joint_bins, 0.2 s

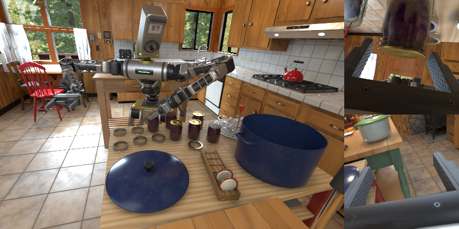R joints 99 75 -122 122 -38 -36 -56, 535 -258 179, 96 29 -4, 29 -96 0, 88. L joints -49 119 30 126 -27 35 95, 327 125 103, -7 -76 -64, 100 -9 0, 81. Torso joints 396. Base. Camera 1146 347 482, -90 -13 -41, -17 98 5

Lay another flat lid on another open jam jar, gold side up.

128 128 128 128 128 128 128 204 139 126 128 130 128 134 136 189 128 128 128 128
